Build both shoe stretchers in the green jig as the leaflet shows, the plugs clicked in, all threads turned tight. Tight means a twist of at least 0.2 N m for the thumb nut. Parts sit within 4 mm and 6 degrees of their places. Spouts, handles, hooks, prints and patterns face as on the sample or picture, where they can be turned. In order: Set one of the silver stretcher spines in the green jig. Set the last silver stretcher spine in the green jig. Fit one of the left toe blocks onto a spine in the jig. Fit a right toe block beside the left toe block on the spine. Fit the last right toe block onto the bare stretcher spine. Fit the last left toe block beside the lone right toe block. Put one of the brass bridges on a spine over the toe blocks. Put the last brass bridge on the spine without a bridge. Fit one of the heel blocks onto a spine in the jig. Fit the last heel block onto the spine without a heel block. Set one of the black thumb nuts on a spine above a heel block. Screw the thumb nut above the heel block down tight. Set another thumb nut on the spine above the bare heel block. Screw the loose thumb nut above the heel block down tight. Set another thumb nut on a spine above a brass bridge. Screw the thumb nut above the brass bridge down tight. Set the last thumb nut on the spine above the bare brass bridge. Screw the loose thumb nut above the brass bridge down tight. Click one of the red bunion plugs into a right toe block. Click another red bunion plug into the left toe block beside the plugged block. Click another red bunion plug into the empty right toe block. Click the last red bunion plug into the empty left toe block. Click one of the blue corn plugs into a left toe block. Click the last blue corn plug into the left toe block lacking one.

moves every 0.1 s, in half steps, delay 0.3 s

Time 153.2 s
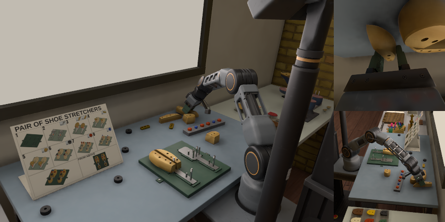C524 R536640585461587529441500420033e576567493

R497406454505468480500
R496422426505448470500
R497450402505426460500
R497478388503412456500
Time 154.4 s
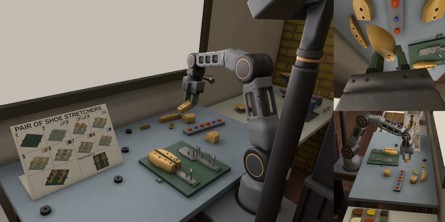C524 R535611538496600497567500426033e575547466

R497502380460392495500
R497508380454392499500
R495526390452402503500
R497546406454416507500
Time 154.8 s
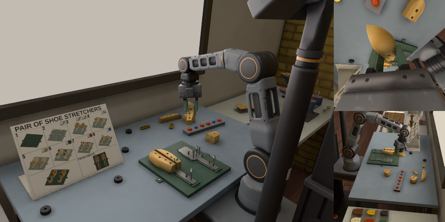C524 R534611513515597480598483494033e575544457

R498560434466442507500
R499564462480466505500
R498550482490484502500
R498528494
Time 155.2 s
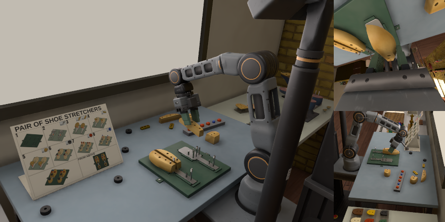C524 R534617492531588465581494559033e574543452

R500510500
R500504500
hold
R500500500
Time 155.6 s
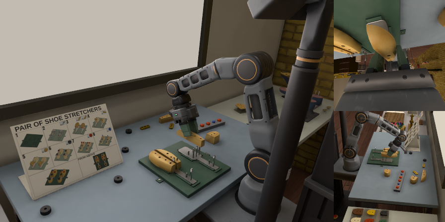C524 R533626489534586463574499567033e571544454

hold
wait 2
R500506502
R500510502502502498500
R500510502
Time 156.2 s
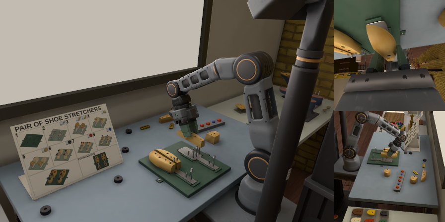C524 R533626489534587463574499567033e571544454

R500506500
R500506500
R500506500
R500506500
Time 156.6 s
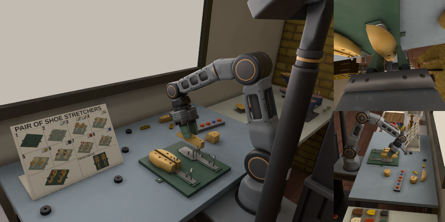C524 R533628489534587464575498567033e571545455

R500504500
R500504500
hold
hold
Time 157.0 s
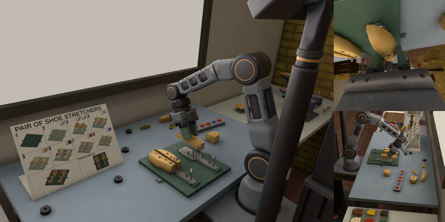C524 R533629489534587464575498567033e570545455

hold
R500504500
R498514500
R498528500
R500536500
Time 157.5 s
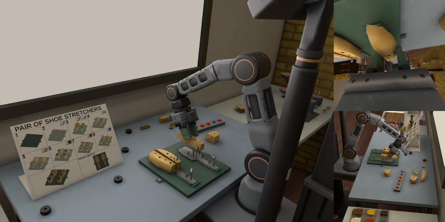C524 R533630489534587464575498567033e570545455

R500530500
R500520500
hold
hold
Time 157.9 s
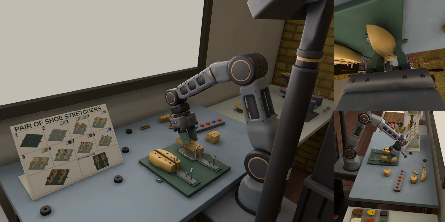C524 R533636489535586464575498567033e568546457

hold
R498498500502496500500
R498496500502494500500
R498494498502496500500
R500496500
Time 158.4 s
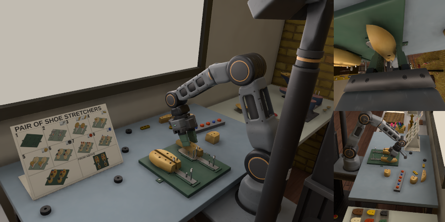C524 R533637489535587464574498567033e567547458

R500502500
R500508500
R500508500
R500508500
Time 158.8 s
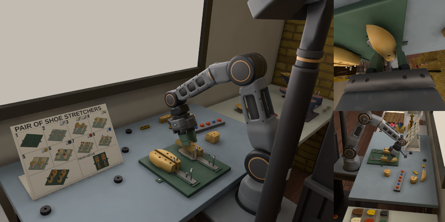C524 R533636489535587466573497569033e567546457

hold
hold
R502502502500504500500
R502496502500508500500
R504496502500508500500
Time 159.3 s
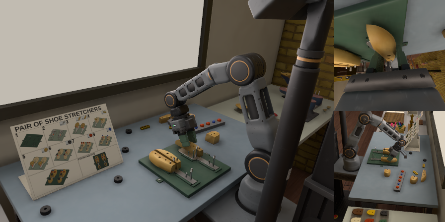C524 R533637489536587466573497569033e567547457

hold
R500502502
R498506500
hold
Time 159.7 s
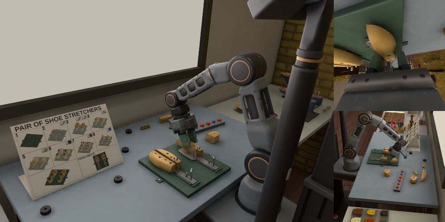C524 R533637489534587464575497566033e568546457

hold
R500504500500500500512
hold
hold
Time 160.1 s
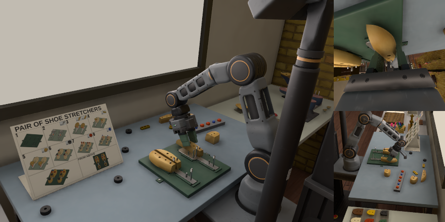C524 R533637489535587464575497566033e567546458

hold
hold
R500500500
hold
hold
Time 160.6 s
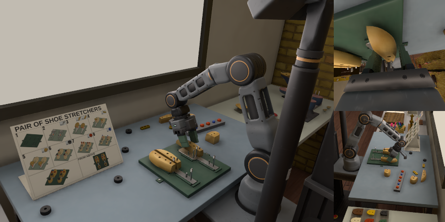C524 R533638489535587464575497566045e567547458

R500488500
R500474500500500500510
R500458502502502500500
R498450508502506500500
R493460530510516498500
R489482554518530494500
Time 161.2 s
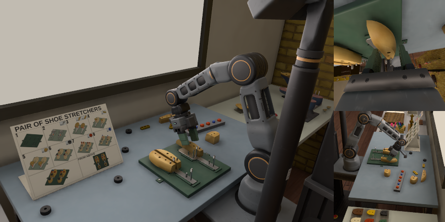C524 R533634489535587464576497565045e568546457

R484496584526548493500
R479500605532560491500
R475502619534568493500
R475504623534568495500
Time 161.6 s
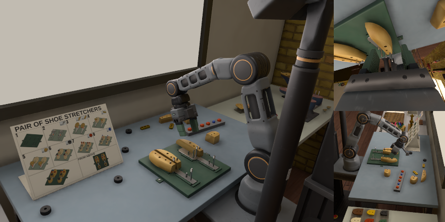C524 R532628497531589467585489552055e570546457

R475502625532568499500
R475502625530568501500
R475502625530568503500
R475502625528568505500
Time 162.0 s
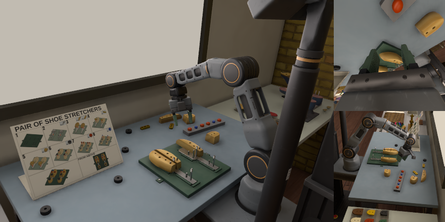C524 R527628521522595477597478504055e565551467

R473502625526568507500
R473502623522566509500
R475504613520560511500
R479510599518552510500
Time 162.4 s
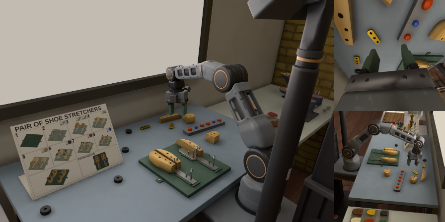C524 R521628547512599488587484454055e561561480

R486526568512536508500
R491540540506520504500
R496536518504508502500
R498524506
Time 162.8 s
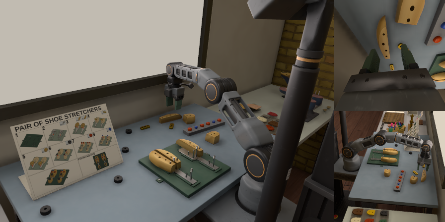C524 R517630569503600498562497422055e557578494

R500510500
hold
R498502500
hold
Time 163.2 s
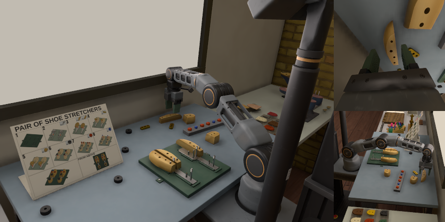C524 R516636572501600500558499418055e557584497

hold
hold
R500508500
R500518500500500500490
